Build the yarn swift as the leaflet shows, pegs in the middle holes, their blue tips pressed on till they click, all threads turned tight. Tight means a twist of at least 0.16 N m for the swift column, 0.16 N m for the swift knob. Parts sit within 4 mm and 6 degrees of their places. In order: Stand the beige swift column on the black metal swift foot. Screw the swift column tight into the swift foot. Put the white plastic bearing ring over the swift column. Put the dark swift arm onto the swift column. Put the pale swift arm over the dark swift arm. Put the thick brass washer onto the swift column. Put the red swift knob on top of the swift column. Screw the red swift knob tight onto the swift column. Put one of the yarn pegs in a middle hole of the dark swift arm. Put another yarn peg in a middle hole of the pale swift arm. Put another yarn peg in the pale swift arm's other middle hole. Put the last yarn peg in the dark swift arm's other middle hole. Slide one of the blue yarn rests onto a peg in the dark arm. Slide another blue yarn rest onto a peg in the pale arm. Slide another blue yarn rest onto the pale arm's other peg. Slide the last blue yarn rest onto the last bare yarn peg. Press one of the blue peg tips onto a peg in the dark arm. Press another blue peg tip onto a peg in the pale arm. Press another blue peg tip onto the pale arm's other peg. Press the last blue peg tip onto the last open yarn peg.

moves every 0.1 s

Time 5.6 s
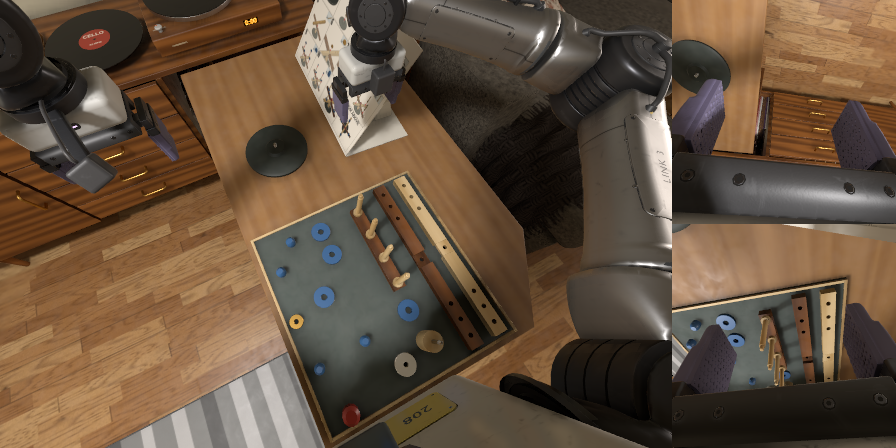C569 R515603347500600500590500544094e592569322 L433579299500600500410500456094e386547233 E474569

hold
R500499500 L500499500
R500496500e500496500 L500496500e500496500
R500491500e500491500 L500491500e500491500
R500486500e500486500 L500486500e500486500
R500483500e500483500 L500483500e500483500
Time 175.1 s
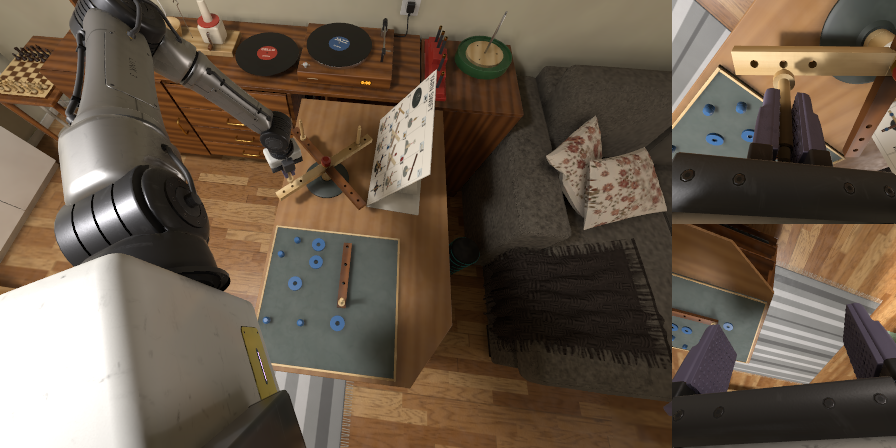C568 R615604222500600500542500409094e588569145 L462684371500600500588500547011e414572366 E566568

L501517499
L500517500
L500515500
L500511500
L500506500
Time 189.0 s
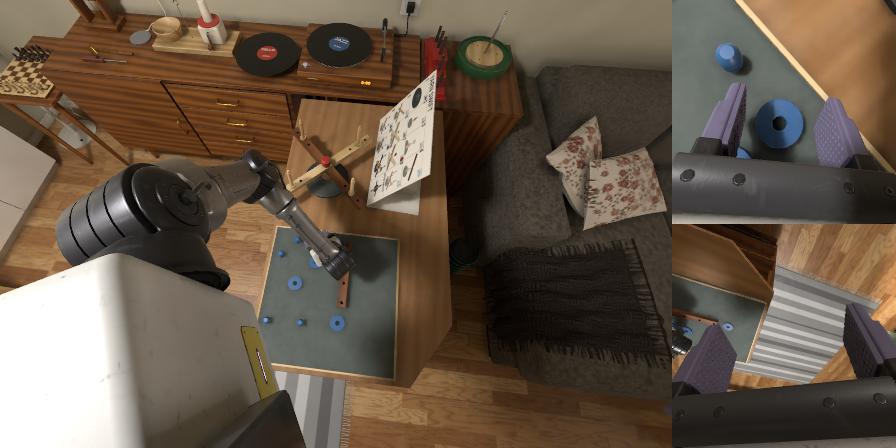C568 R615604222500600500542500409094e588569145 L483721328459568561583500556060e450641340 E566568

L500512500
L500506500
hold
hold
L499500500499500500460
L500500500499500500460
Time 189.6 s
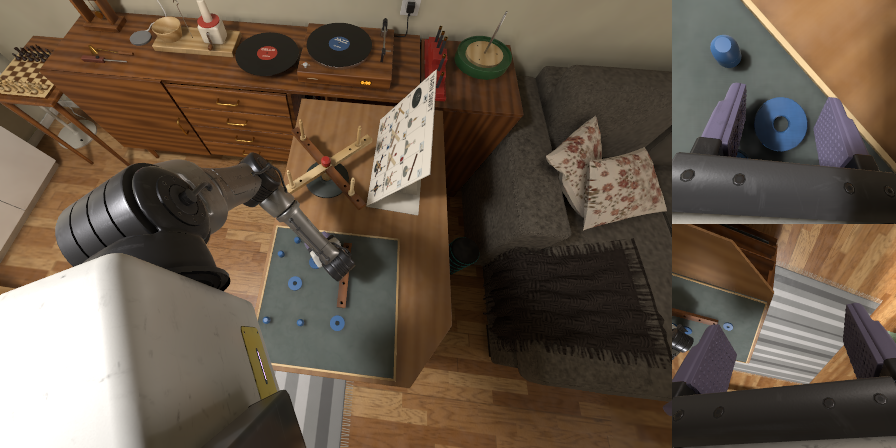C568 R615604222500600500542500409094e588569145 L483724327459568561583500555060e450642338 E566568

L500500500500500500460
hold
hold
L500500500500500500460
L500500500500500500490
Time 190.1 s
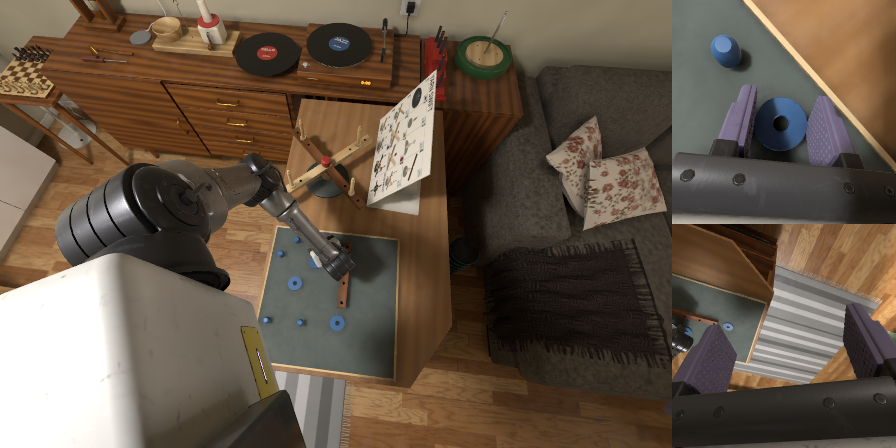C568 R615604222500600500542500409094e588569145 L483724328459568561583500555044e450642338 E566568

L500500500500500500490
L500500500500500500490
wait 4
L500495501
L500488504
L499478512
L497469520500501500500
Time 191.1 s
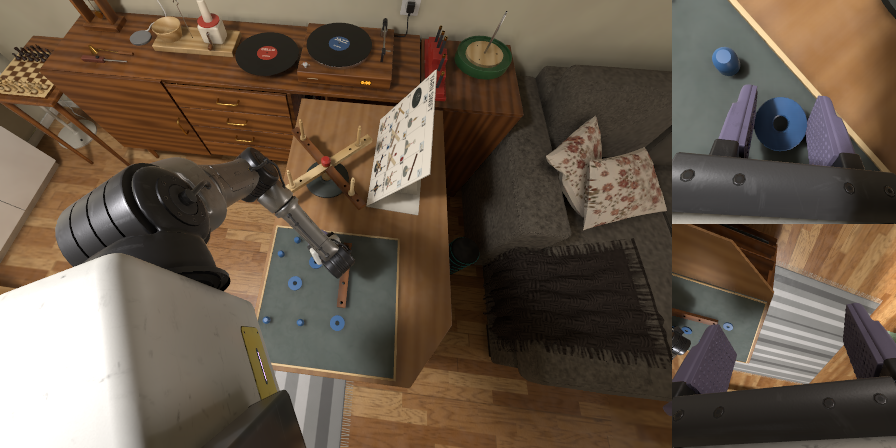C568 R615604222500600500542500409094e588569145 L483718330459568561583500555044e449639342 E566568

L495461531
L495456539500501500500
L495454545501502500500
L494453546
L494455547500501501500
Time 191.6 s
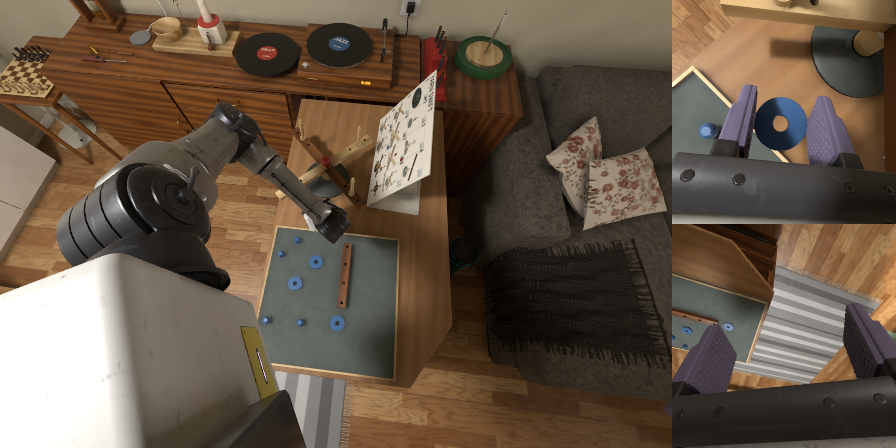C568 R615604222500600500542500409094e588569145 L480695350462568562585500553044e439620357 E566568

L494458548500501501500
L493465552500502500500
L492473555500502500500
L492481559501502500500
L493488562501503500500
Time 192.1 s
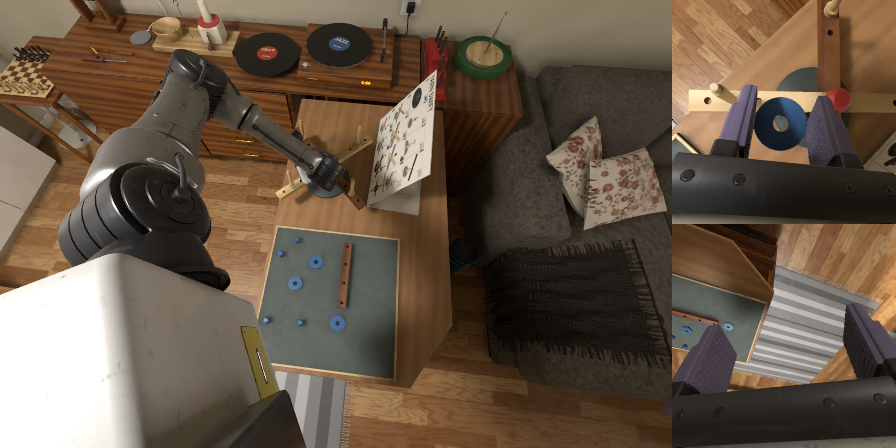C568 R615604222500600500542500409094e588569145 L476678379463568563586501550044e429599366 E566568

L492492564
L492493563500502500500
L493494558500503499500
L494495549
L496497534500502500500
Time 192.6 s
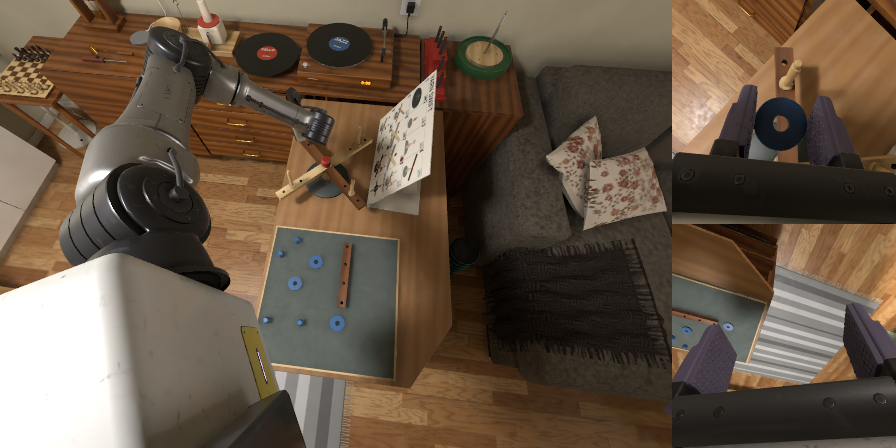C568 R615604222500600500542500409094e588569145 L472674411466568565588500547044e426591367 E566568

L498498521
L499500509
hold
hold
L500500500
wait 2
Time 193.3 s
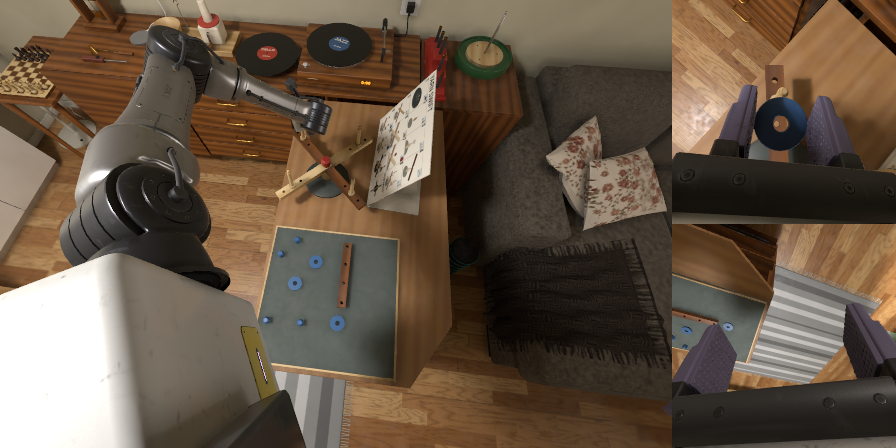C568 R615604222500600500542500409094e588569145 L471674417466568565589500546044e426591368 E566568

L498501506
L495503512
L492505516
L492507516500500499500
L495509511e505502501
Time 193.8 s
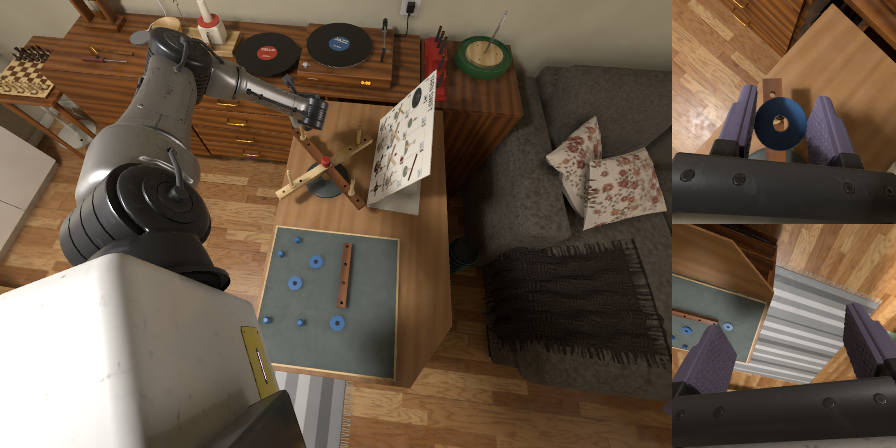C568 R615604222500600500542500409094e588569145 L468676423467568565589500546044e426592367 E566568

L498512504
L500514501
L499518499
L499524499
L500529500
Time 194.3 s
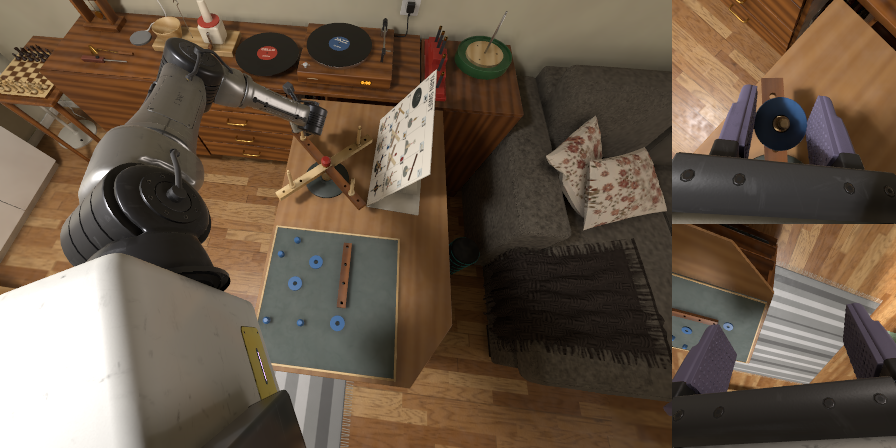C568 R615604222500600500542500409094e588569145 L467685424467568565589500546044e430597367 E566568

L501532500
L500531500
L500523499
L500514499
L500507500
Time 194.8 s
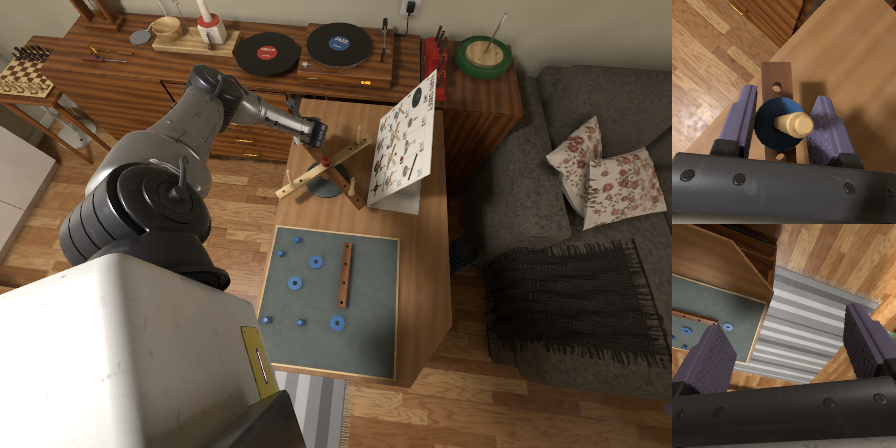C568 R615604222500600500542500409094e588569145 L467699424467568565589500546044e436607364 E566568

hold
hold
hold
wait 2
L500499501
hold
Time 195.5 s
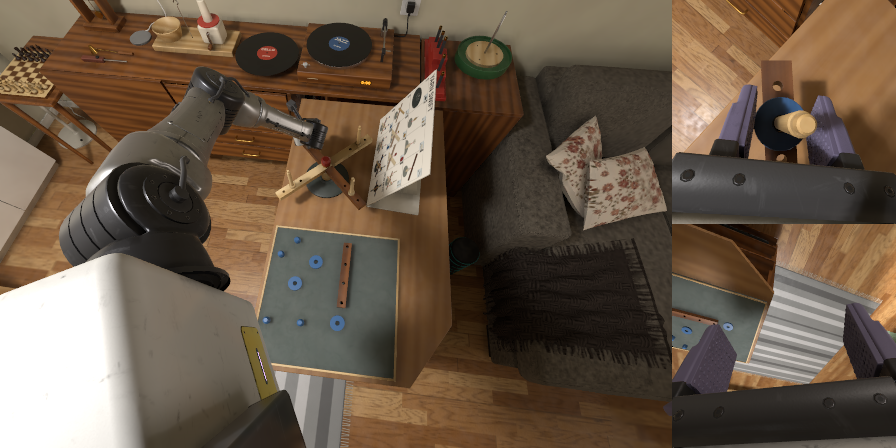C568 R615604222500600500542500409094e588569145 L467699424467568565589500546044e436608364 E566568

hold
hold
L500500500500500500514
hold
hold
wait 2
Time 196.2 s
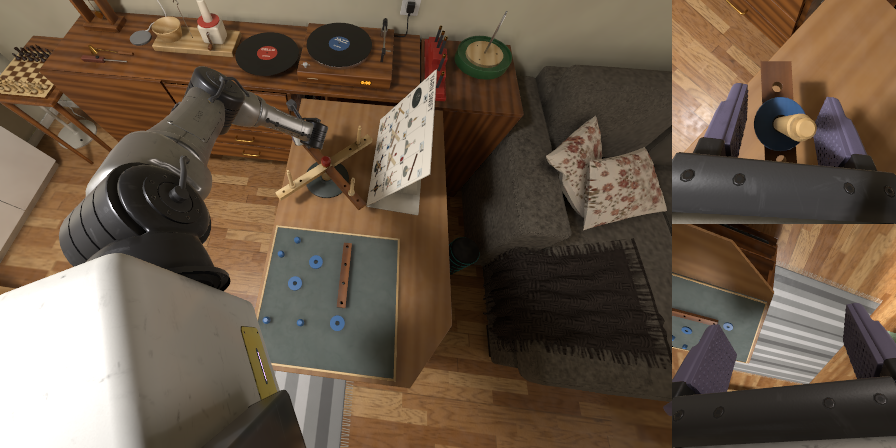C568 R615604222500600500542500409094e588569145 L467699424467568565589500546058e436607364 E566568

hold
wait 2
L501493498
L503485495
L507475490
L513470482
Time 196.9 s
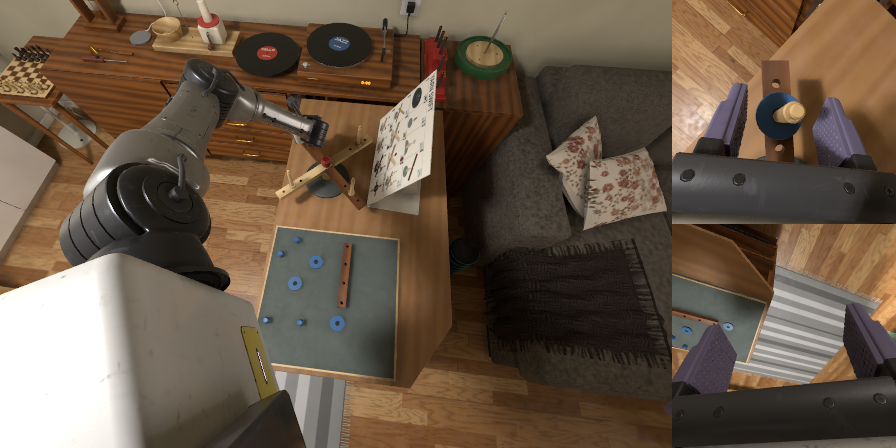C568 R615604222500600500542500409094e588569145 L469693422467568565589500546058e433603365 E566568

L520470470
L525474460500501500500
L529481451
L531487445499501501500
L529490442
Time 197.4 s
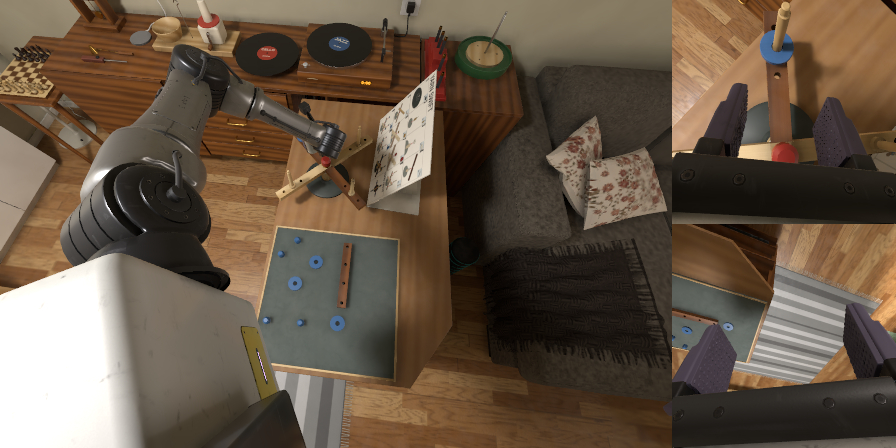C568 R615604222500600500542500409094e588569145 L483680400468569565590500544058e432599367 E566568

L525491441500501500500
L520494441e515514497
L515497440
L510504441500501501500
L505514442
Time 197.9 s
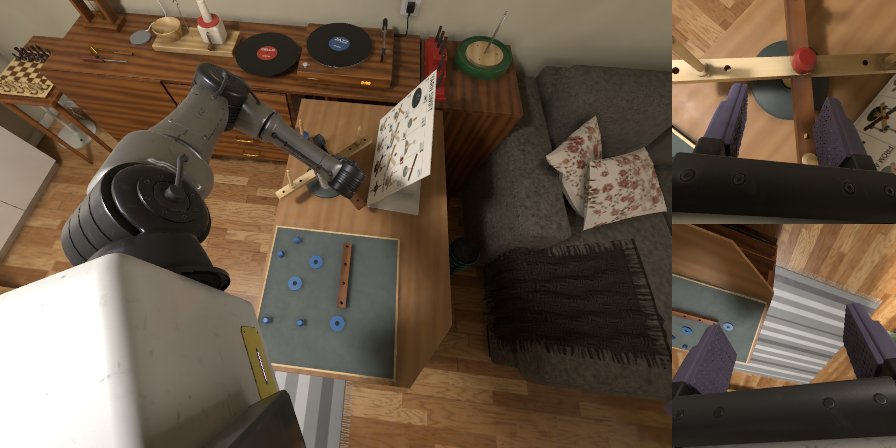C568 R615604222500600500542500409094e588569145 L493677368469568566590500543058e440608364 E566568

L500524444
L496531445500501500500
L493534446
L490536447
L487537447500501500500
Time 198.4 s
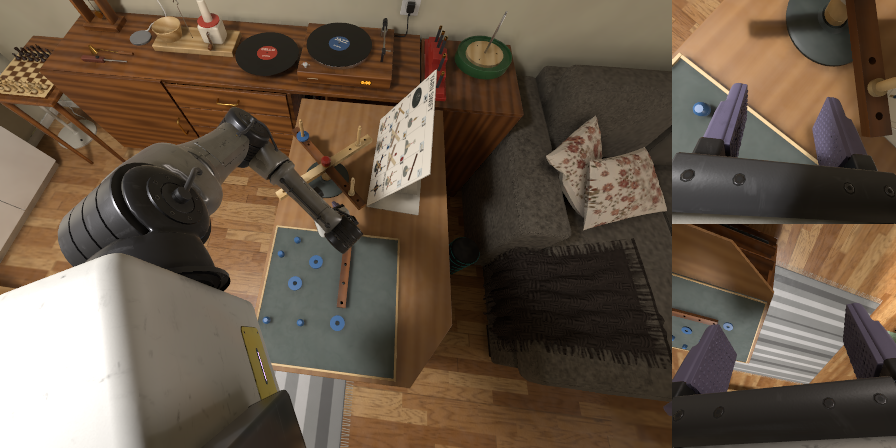C568 R615604222500600500542500409094e588569145 L490694339470568567591500542058e446627353 E566568

L485536448
L485532453
L487527460
L491519471
L494512482
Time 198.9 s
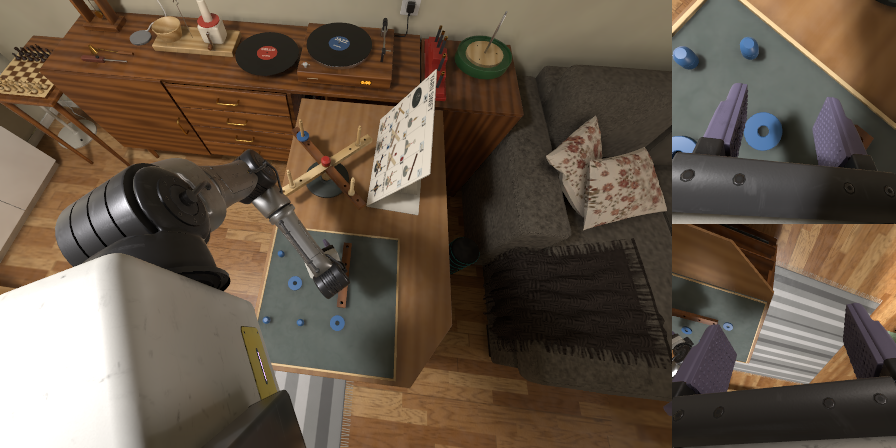C568 R615604222500600500542500409094e588569145 L484709315470568567591500541058e448641339 E566568

L497506492500501500500
hold
hold
hold
L499508500
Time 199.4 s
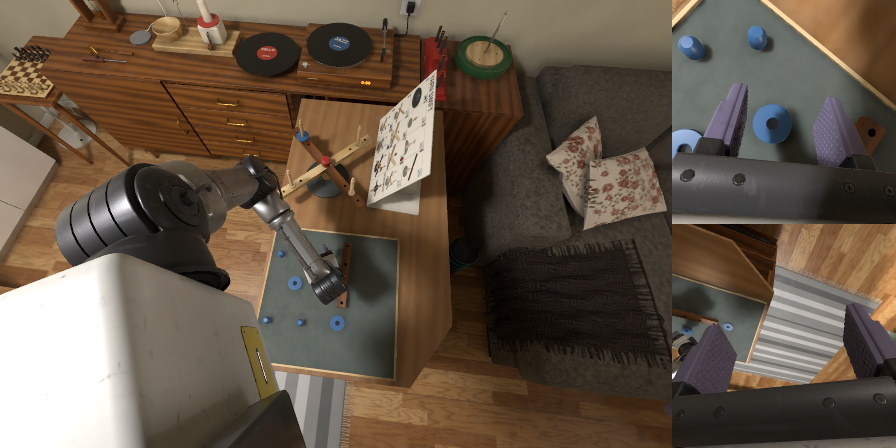C568 R615604222500600500542500409094e588569145 L483711313471568567592500540058e448643337 E566568

L498517499
L498523498e505505492
L498525499
L500520500
L499512500
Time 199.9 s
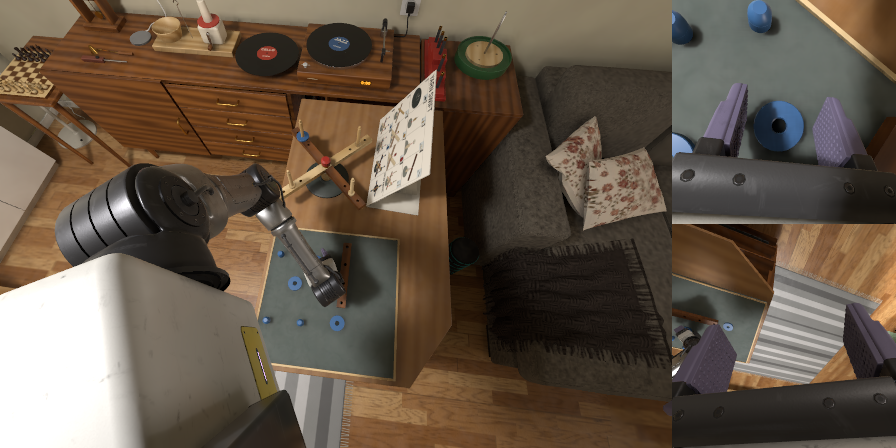C568 R615604222500600500542500409094e588569145 L482722313471568567592500540058e450646333 E566568

L500505499
hold
hold
L500500501500500500460
L500500501500500500460
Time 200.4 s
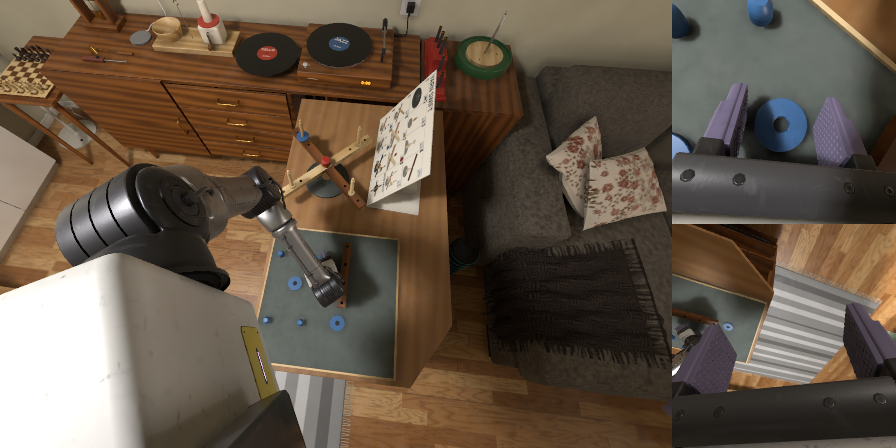C568 R615604222500600500542500409094e588569145 L482724313471568567592500540058e450646332 E566568

L500500500500500500460
hold
L500500500
L500500500500500500460
L500500500500499500490
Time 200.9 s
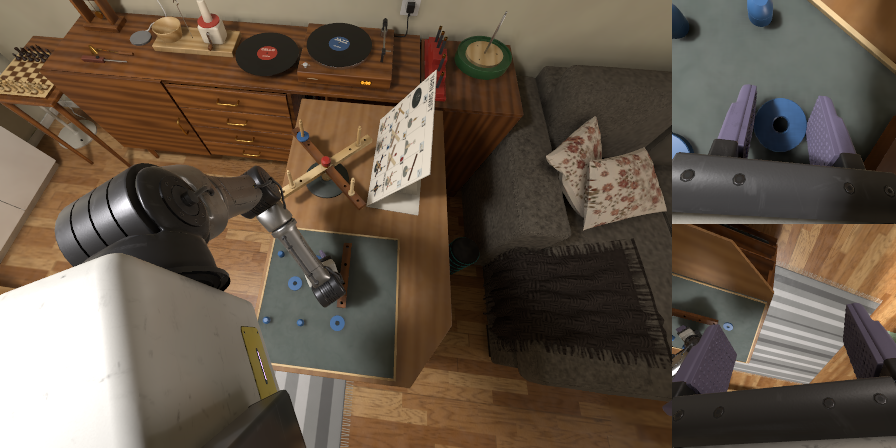C568 R615604222500600500542500409094e588569145 L482724313471568567592500540045e450646332 E566568

L500500500500499500490
L500500500500500500490
hold
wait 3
L500495501
L501489503
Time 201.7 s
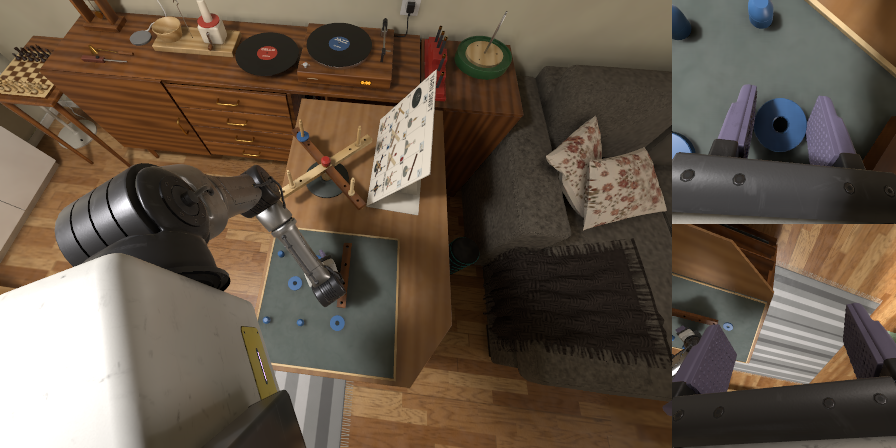C568 R615604222500600500542500409094e588569145 L482722313471568567591500540045e450646333 E566568

L504479510
L507470517
L511462526500501501500
L514457533
L515455538500501500500
